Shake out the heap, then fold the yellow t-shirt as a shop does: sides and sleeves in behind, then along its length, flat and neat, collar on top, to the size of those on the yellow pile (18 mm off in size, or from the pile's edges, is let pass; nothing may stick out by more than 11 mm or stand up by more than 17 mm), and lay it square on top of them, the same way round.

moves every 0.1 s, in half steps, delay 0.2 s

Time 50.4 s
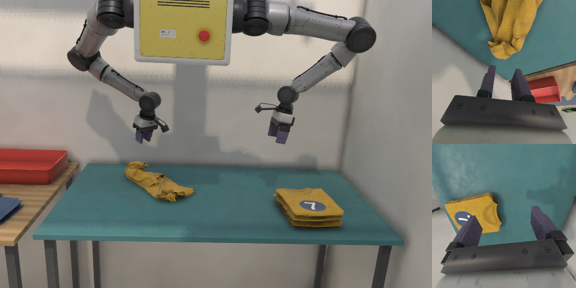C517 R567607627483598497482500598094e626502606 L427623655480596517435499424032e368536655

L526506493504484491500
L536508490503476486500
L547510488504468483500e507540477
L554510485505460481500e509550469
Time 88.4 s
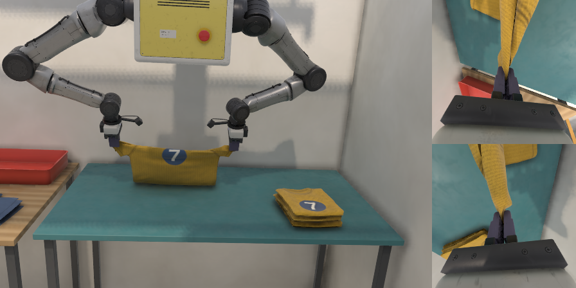C517 R525622628498595531495469595005e597545639 L405622621498595531505531405003e336540588

R502534466507500500500 L502534466506500501500
R503536463 L503536463504500500500
R503534463504500500500 L501534464504500500500
R501534464504500500500 L501534464506500501500
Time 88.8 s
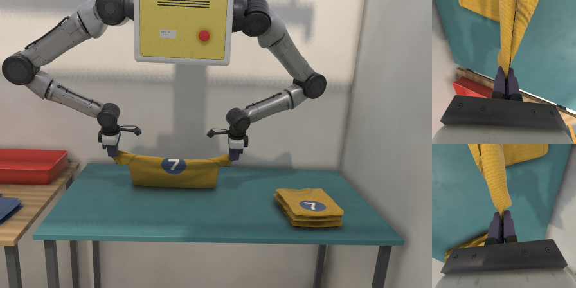C517 R526630619498594535495465594005e595551633 L406630613498594535505535406003e338543584

R501534464504500500500 L501534464506500501500
R501534464506498501500e492526467 L501534464504500500500
R503534463506500501500e496524455 L501534464504500500500
R505534462507500500500e494524456 L503534463507500500500
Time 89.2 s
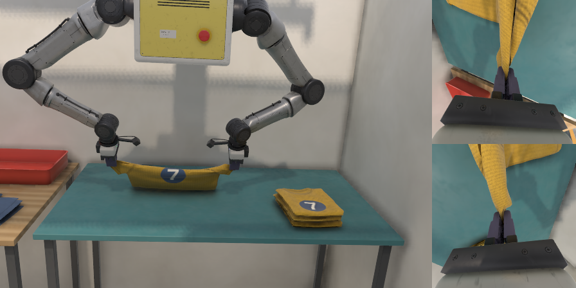C517 R526637613498593538495462592005e593557627 L406637606498593538505538408003e341547579

R503534463 L503534463507500500500
R501534464504500500500 L501534464506500501500
R501534464507500500500 L501534464506500501500e518518484
R503536463507500500500 L502534461506500501500
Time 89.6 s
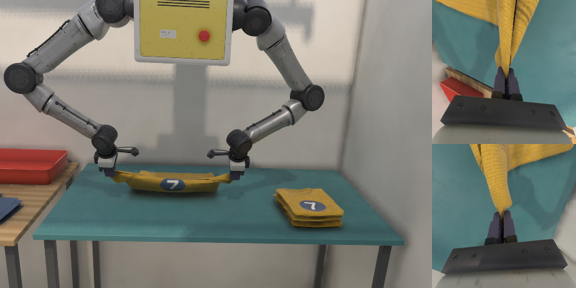C517 R526645604498591542495458591005e591562619 L407645597497591542505542410003e345550574

R503534463506500501500 L503534463506500501500
R501534464504500500500 L501534464506500499500
R503534463504500500500 L501534464506500499500
R500530462504500500500 L502530461504500500500
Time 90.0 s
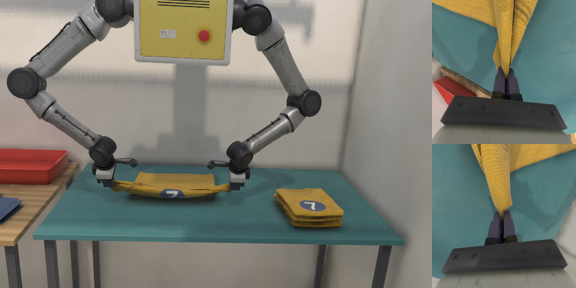C517 R527651597497589545495455589005e587567613 L407652591497589546505546411003e349554570

R502526461504500500500e479518478 L502526461503500501500
R503524463 L502526461503500501500
R503526463503500501500 L500526462504500502500
R504526460503500501500 L502526461503500501500
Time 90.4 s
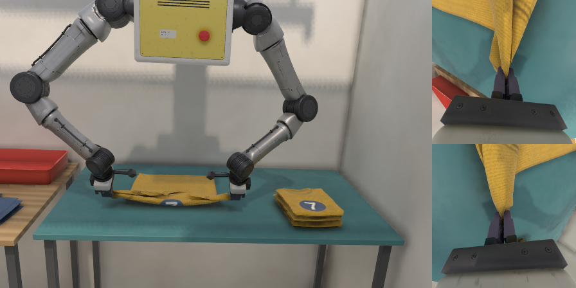C517 R527658588497588548495452588005e582571608 L407658581497587548505548413003e353557566

R503522463504500500500 L503522463503500501500
R500514477 L501514478503500501500
hold
hold
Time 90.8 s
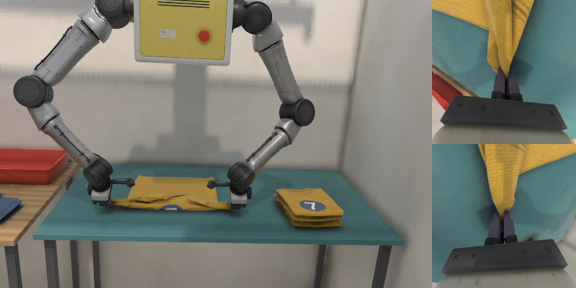C517 R528662582497587550495450586005e579573602 L408662575497587550505550414003e358560562

hold
hold
hold
L500500500
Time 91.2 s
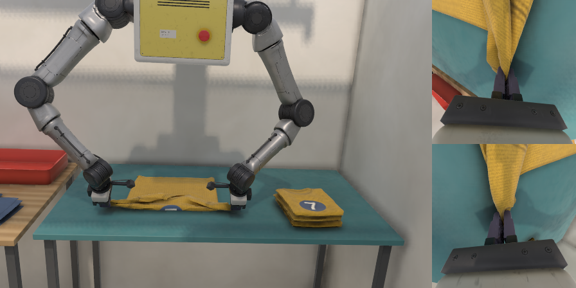C517 R528662582497587550495450587005e579573602 L408662575497587550505550413003e358560562

hold
hold
R500500500500500500527 L500500500500500500528
hold
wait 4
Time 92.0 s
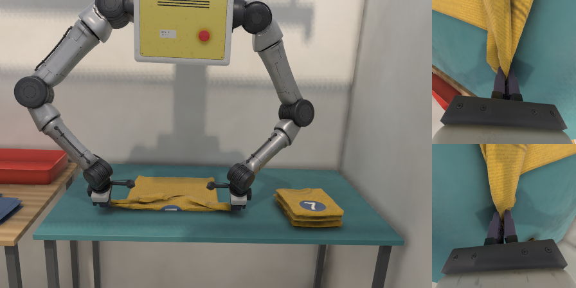C517 R528662582497587550495450587020e579573602 L408662575497587550505550413013e358560562

hold
hold
hold
hold
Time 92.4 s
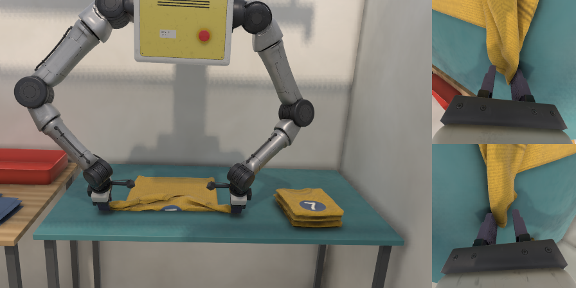C517 R528662582497587550495450587032e579573602 L408662575497587550505550414031e358560562

R505484490494500499500 L497484488494500499500
R509468480488500500500 L494468478487500498500
R512462474486500499500e540476489 L491460470486500499500
R509464480486500499500e538478489 L494462475486500499500
R497466499479506501500 L504466488480500498500
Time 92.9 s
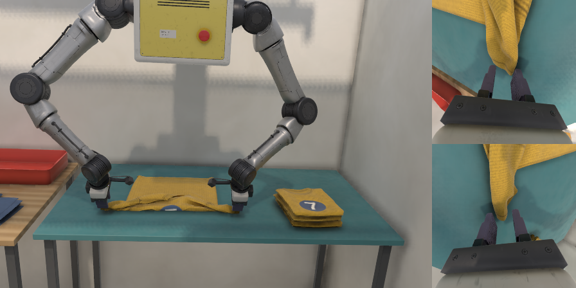C517 R529656578498590543495457590032e584570601 L407656571497590543505543410031e353556562

R482468525475514501500 L514468508476500499500e477486528
R475470539473518502500 L521468520473500498500
R475470536472518503500 L522470517471500499500
R477470531472518503500 L522470510471500499500
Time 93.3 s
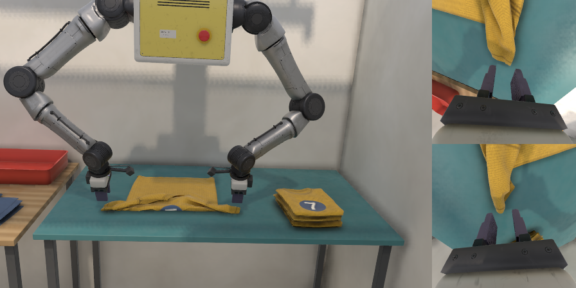C517 R526649583500597526504474597032e589567605 L410649572499597526506526403031e348552566

R474470535472518501500 L523470514473500498500
R474470535471516502500 L521468515473500498500
R476470533473516502500 L517470513473500498500
R488480522485510502500 L514482508483500499500
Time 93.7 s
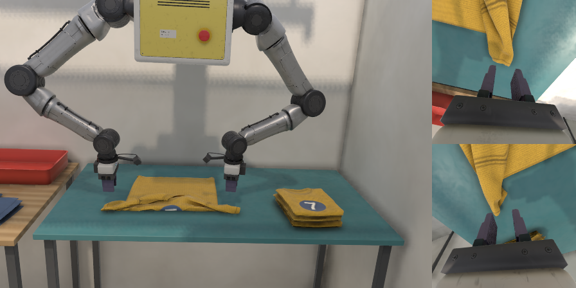C517 R521643590500600505517495598032e591564612 L414642575500600505506505400031e346551572

R494492506494504501500
R500500496
L499500498
R497502502e495504508 L504502502500498500500
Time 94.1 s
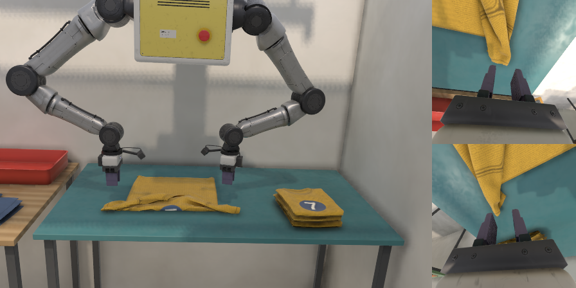C517 R520641591500600500520500598032e591562615 L415641575500600500506500400031e346552575

R483510506500508500500e483514506 L524508509500488500500
R465520512500518500500e469524500 L545516519500478500500
R456524515500522500500e462528495 L558520526500474500500
R454524517502522499500e459528495 L559520527500472500500
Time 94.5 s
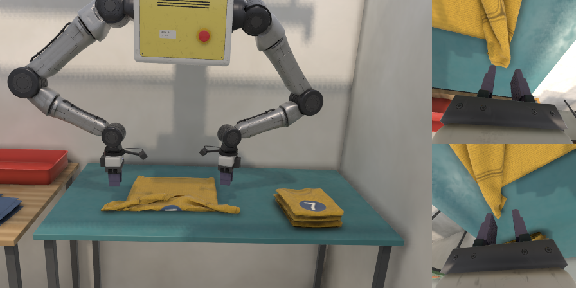C517 R516643593500600500526500596032e588565616 L420642577500600500514500401031e349556574

R454524517502522499500 L558520526500472500500
R454524517500524500500 L557520524500474500500
R456522515500524500500 L560522525500474500500
R457524514500520500500 L557522524500474500500
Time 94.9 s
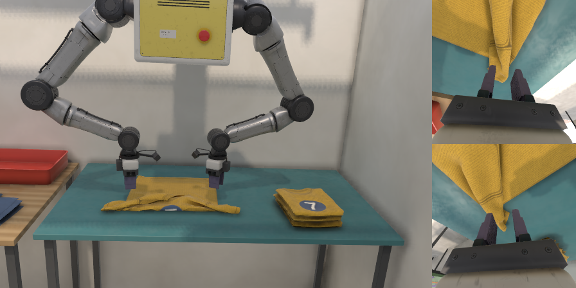C517 R506648596500600500542500591032e579571614 L432647583500600500533500406031e360565573

R467530511500512500500 L544526518500484500500
R475538508 L531532512500494500500
R482540504 L522534510
R484538505 L521532508
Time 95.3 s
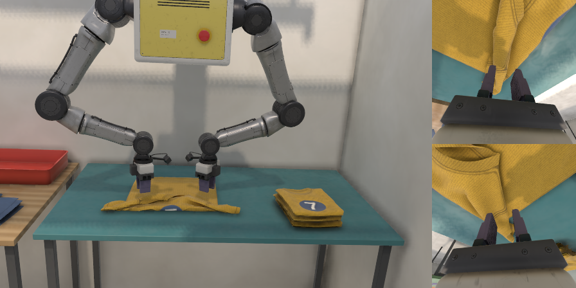C517 R498656599500600500551500586032e572575613 L443654587500600500545500411031e370571572

R490532504e479508504 L514528503
R497524502 L504522500
R498520501 L500518500
R501520497 L500518500
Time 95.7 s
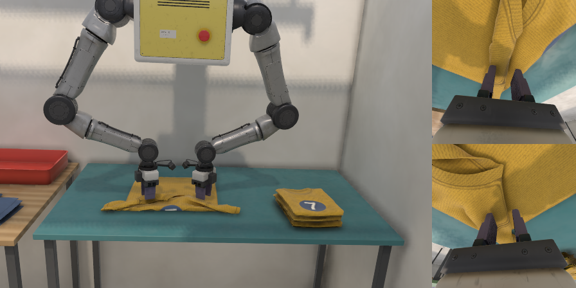C517 R497662600500600500551499586032e567577613 L445659587500600500545500410031e374574573

R502520499 L500518500
R500518500 L500518500e505504509
hold
L500504500
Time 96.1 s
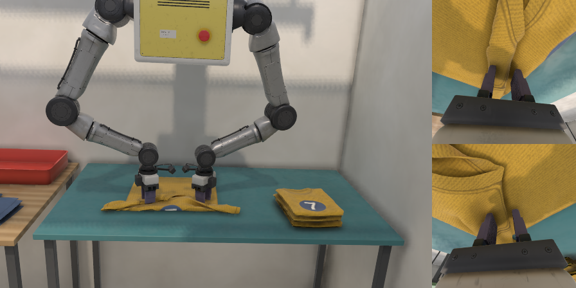C517 R497666599500600500551500586032e566578612 L445663587500600500545500410031e376575574

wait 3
R500500500500500500490 L500500500500500500468
R500498500500500500490 L500502500
R500498500500500500490
hold
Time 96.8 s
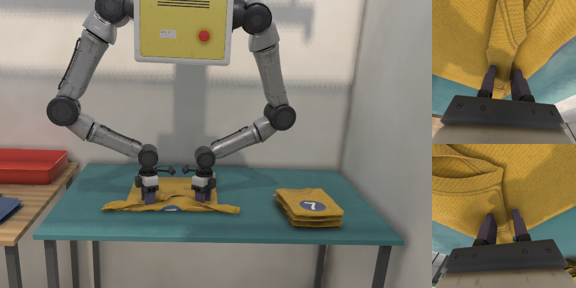C517 R497666599500600500551500586032e566578612 L445663587500600500544500410031e376575574

R500500500500500500477
hold
hold
hold
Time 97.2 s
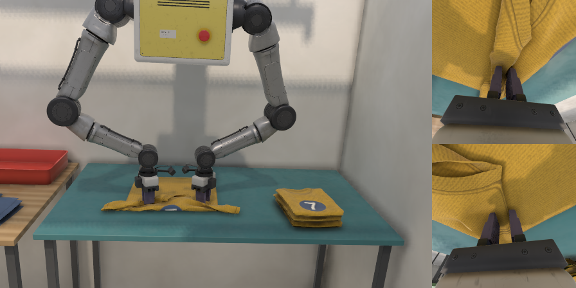C517 R497666599500600500551500586012e566578612 L445663587500600500544500410003e376575574

hold
hold
hold
hold
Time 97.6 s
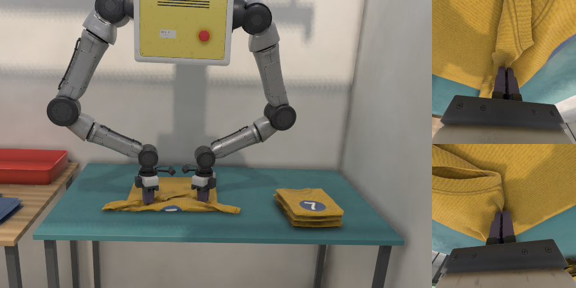C517 R497666599500600500550500586002e566578612 L445663587500600500545500410002e376575574

hold
R500486493500494500500 L500488496500504500500
R501472486500488500500 L498478492500506500500
R503464482500486500500 L498472489500508500500
R502464485500486500500 L498472492500508500500
R502466485500484500500 L498474492500508500500
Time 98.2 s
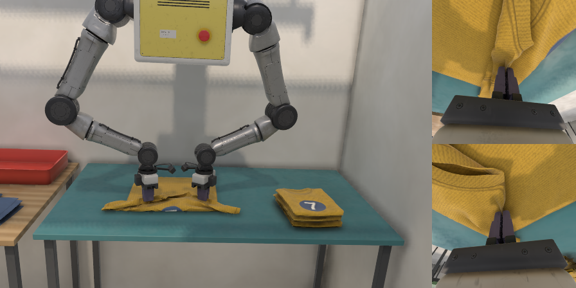C517 R497660596500600500543500590002e568577613 L445659586500600500540500409002e374574574

R500468484500484500500e506496510 L498476492500508500500
R500480488e504496510 L499484494
hold
hold
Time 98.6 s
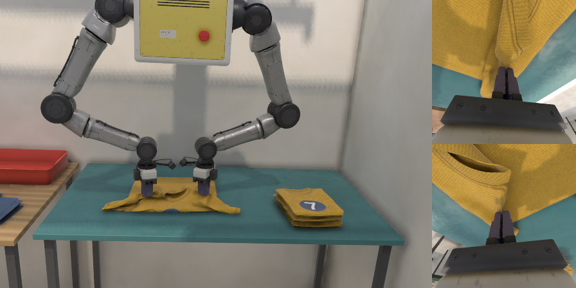C517 R497655594500600500536500593002e569576614 L444655584500600500537500407002e372573574

hold
R500500500
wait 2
R501494490502492499500 L499494494501506502500
R501486478503484501500 L497486488503512501500
R501482471504478500500 L494482483504516500500
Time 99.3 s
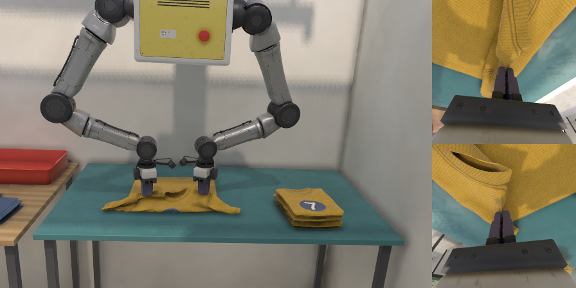C517 R497654593500600501534499594002e569576614 L444654584500600500535500406002e371572574

R500482469504476500500 L493482481506518501500
R498482471504476500500 L493482481506518501500
R501480471504478500500 L493482481506518501500
R501482471504478500500 L493482481504516502500
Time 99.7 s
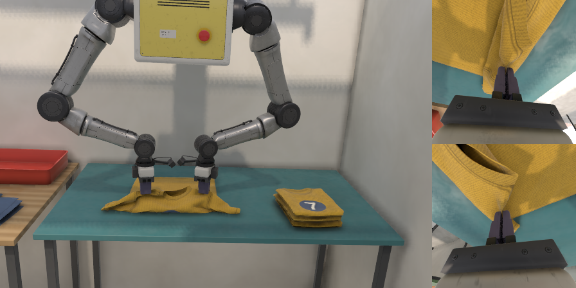C517 R497650587500600504518496598002e569576613 L443650580500600504524504403002e369571573

R500482469503476498500 L496480482503516501500
R500482469503476498500 L494480483506518501500
R500482469504478500500e489504502 L491482482506518501500
R502490466509480499500 L494492475507516500500
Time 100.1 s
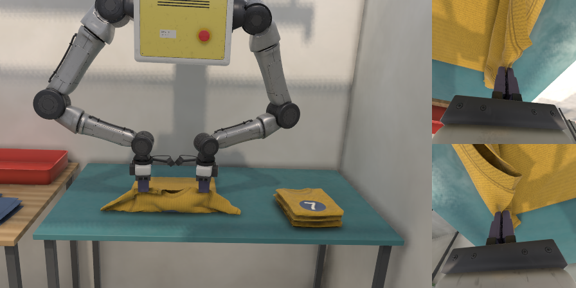C517 R497647582500600506503494600002e568577612 L442647577499600506513506401002e366569571

R503502463513484502500 L499502468512514500500
R503510458514486501500 L500510458514514501500
R503510458515488502500 L499512456516512500500e506500480
R500510462515488502500 L499512461516512500500
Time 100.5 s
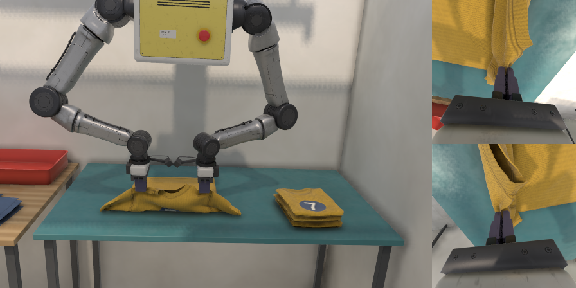C517 R498646574498599513490486599002e565579609 L441646571500599513502513401002e366568568

R502512461515488502500 L499510461516512500500
R500516462515488502500e494506452 L500516462514512501500
R502524466513488502500e496504451 L500524465513512499500
R503530470511490503500 L503530470511510498500
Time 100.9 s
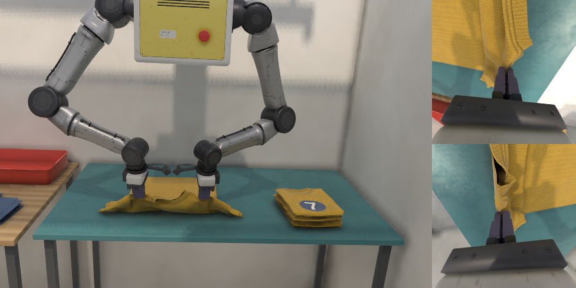C517 R498649565494596526481474595002e563581601 L441649562502597526492526404002e368568564

R499532472511490503500e488504465 L502530473511510498500
R500530469511490503500e493502455 L502530473511510498500
R500528469509490504500e493502458 L502530468511510498500
R503528475509492504500 L503530475509508499500
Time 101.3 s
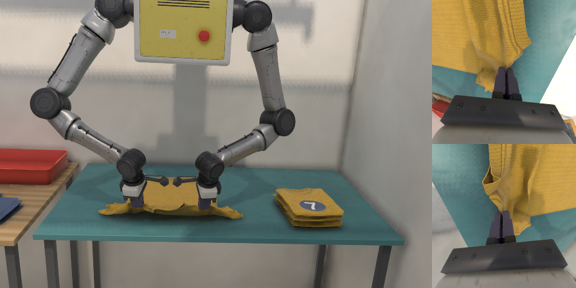C517 R498654560491594532475467591002e561581592 L441654556505594533486533407002e372569561

R501528483508492502500 L503528482509508499500
R499528487506492501500 L502528487506506499500
R499528487506494501500 L501526486506506499500
R501520490506496501500e492500479 L501518490504506500500
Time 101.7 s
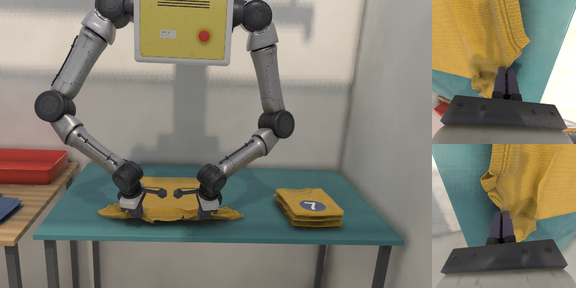C517 R498660555487592538470460587002e558582587 L442661551508592539481540410002e377571559

hold
L500502500
hold
hold
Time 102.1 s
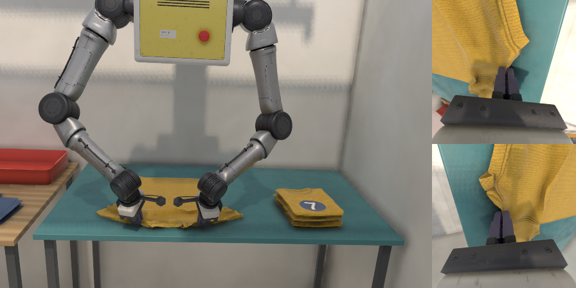C517 R498664553485591540469458585002e557582584 L442664550510591541478542412002e379572558

hold
R500500493 L499498494502500499500
R502498487 L497498488
R501498483 L497498480
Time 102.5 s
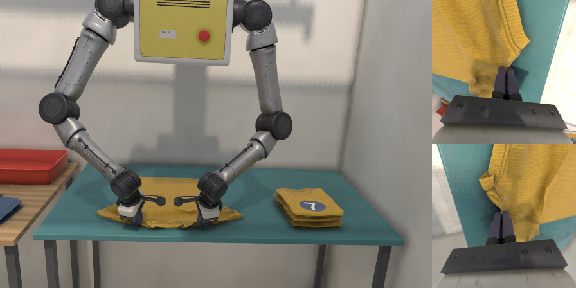C517 R498664552485591540469458585002e557582584 L442664549510591541478542412002e379572558

R501498483 L498498482
R502498485 L500498484
R502498485500498500500 L498500485
R504500491 L499500491
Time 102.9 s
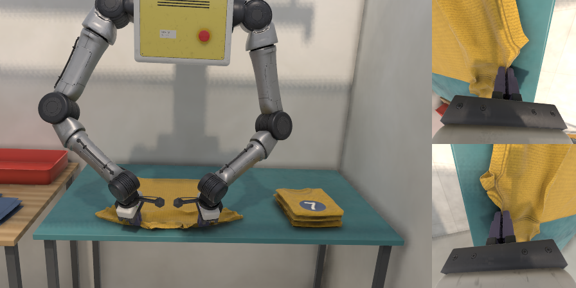C517 R499663549485591540469458585002e556582582 L441663546510591541478543412002e379571556

hold
R500500500
hold
hold
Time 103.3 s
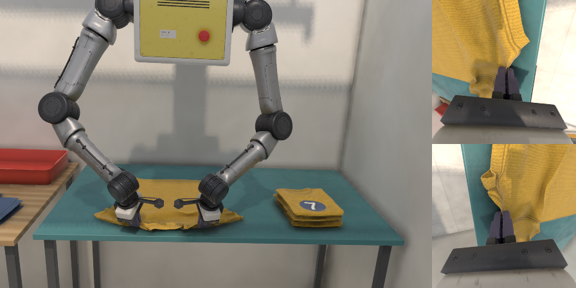C517 R499663548485591539468458585002e556582581 L441663545510591541478542412002e380571555

L500500500
R500500500500500500530 L500500500500500500529
hold
hold
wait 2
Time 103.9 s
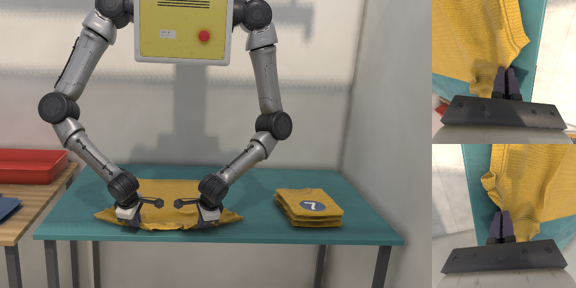C517 R499663548485591539468458585005e556582581 L441663545510591541478542412013e380571555

hold
hold
hold
hold
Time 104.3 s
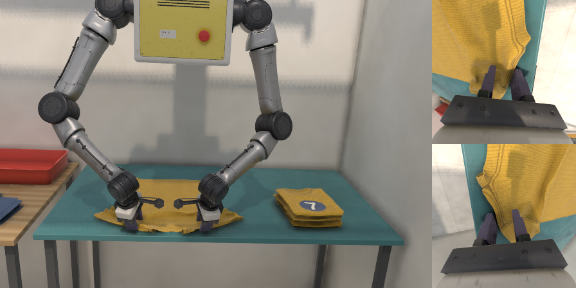C517 R499663548485591539468458585032e556582581 L441663545510591541478542412031e380571555

hold
R504482491497508499515 L498482489497492499516
R507464481494516499500 L496464479494486501500
R511456472493518497500 L497456472492482502500e483484484
R511458477493518497500 L495456477494482501500
R516460500491524501500 L491458496490478499500
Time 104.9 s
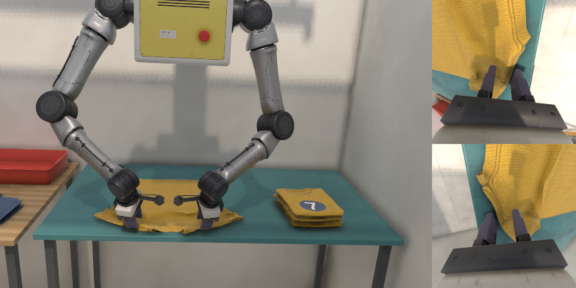C517 R500658545488592538474460588034e559581578 L441659542507592539484540410031e377569553

R521460515488530503500e542488514 L485458509486472497500
R526460527486534504500 L482460520485470495500
R524460528485534502500 L485460521485470495500
R525458525485532502500 L485460518486470497500
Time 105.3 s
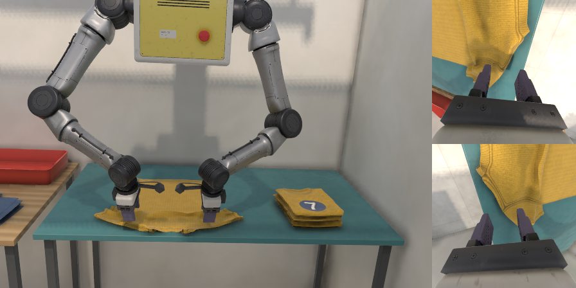C517 R504650546495595532491467594047e567578580 L439649541502595532501532405047e370565552

R526458527486532504500 L485458518486470497500
R526460527486534504500 L484460519486470497500
R525460525486534504500 L485460521485470495500
R524460523486534504500e543476513 L484460519485470495500
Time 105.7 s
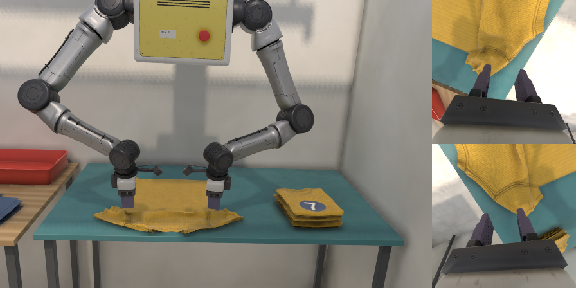C517 R510640552499598521518480596047e578573582 L435640546498598520526520405047e363560552

R525460525485532502500 L485460518486470497500
R523460526485532502500 L485458518486470497500e471480511
R524458523485532502500 L486458520486470497500
R524458523486534504500 L485460521486470497500
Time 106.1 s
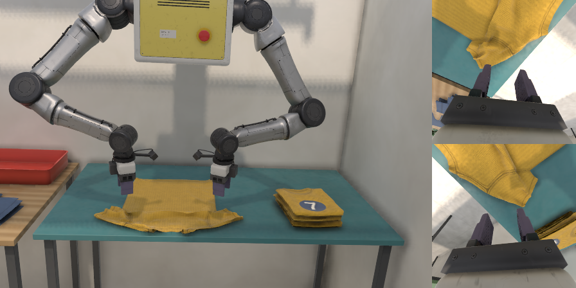C517 R515631557501600509542491590047e588568585 L432631550498600509547509412047e357555554

R522462521488532503500 L487462517488474496500
R516476514492520502500 L492476510491484496500
hold
R498500501500500500500 L500500500500498500500
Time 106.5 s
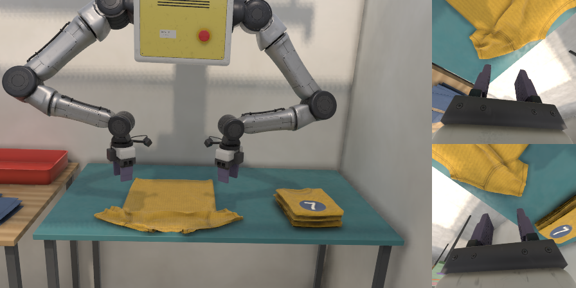C517 R519623561500600500560500580047e596562586 L429623553500600500562500421047e352551555

L500500500
hold
R498504501500498500527 L501504502500502500526
R485520502500486500500 L509520506500512500500
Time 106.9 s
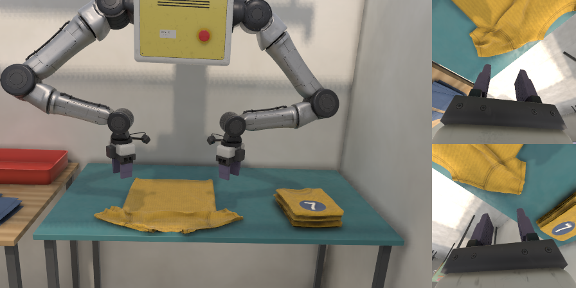C517 R519623561500600500560500580047e595562586 L429623553500600500563500422047e352551555

R470538504500474500500 L516538511500522500500
R461546505500470500500e454538524 L520546514500528500500
R459546506500468500500 L522546512500528500500
R459548506500468500500 L522546512500528500500
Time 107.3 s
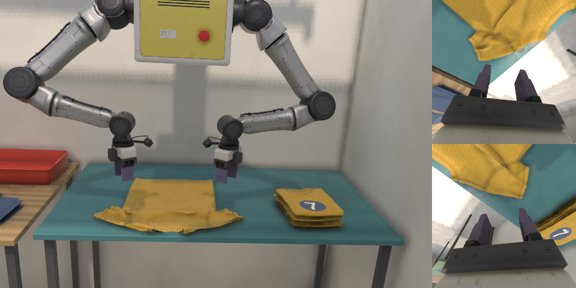C517 R515629562500600500550500587062e589567589 L431629555500600500554500416047e355555558

R461548505499468498500 L520548514500528500500
R461546505497468499500 L520548514500528500500
R461546505498468501500 L521546515500528500500
R462546507500470500500 L523546514500528500500e528532530
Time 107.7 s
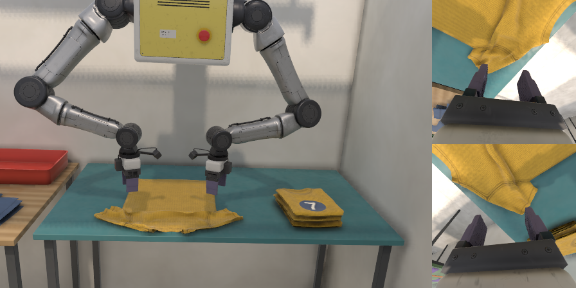C517 R505640563500600500525500597074e579574593 L436640558500600500533500406071e361562562

R461546505500470500500 L522546512500528500500
R459546506500468500500 L520546514500528500500
R462546507500470500500e446520523 L519546512500526500500
R472544503500482500500e456514515 L515544509500516500500
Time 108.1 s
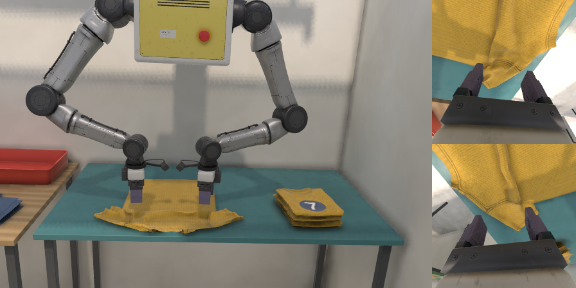C517 R498649564500600500505500600074e568579597 L440649561500600500515500401073e367569567

R483542503 L510542505
R488540500 L506540501
R489538502498500501500 L507538503
R492530502 L502532503
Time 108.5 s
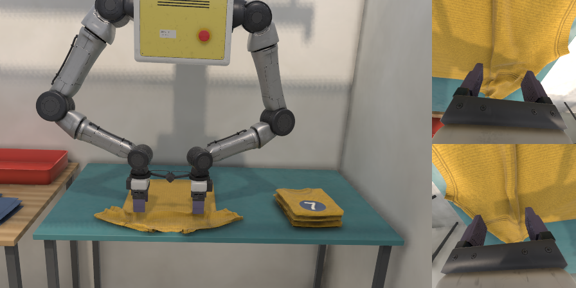C517 R492659565500600500494500600074e560581598 L443659562500600500506500400073e373572570

R498522501 L501524502
R501518497 L500518500
R500518500 L500516500
hold
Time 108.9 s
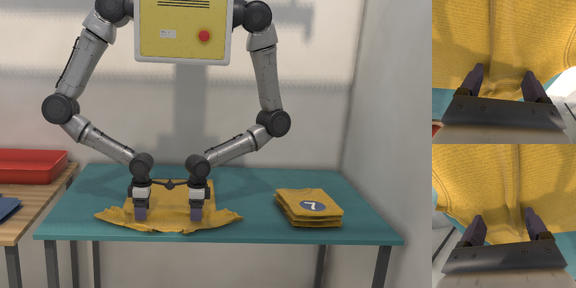C517 R492665565500600500494500600074e557582597 L444665563500600500506500400073e376574570

L500504500
R500500500
hold
hold
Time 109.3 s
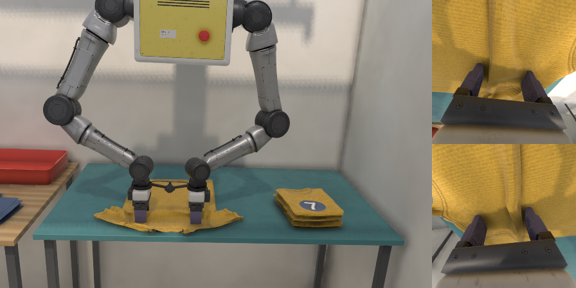C517 R491666565500600500494500600074e557582597 L444666563500600500506500400073e377574570

hold
L500500500
R500502500 L500502500
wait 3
L500502500
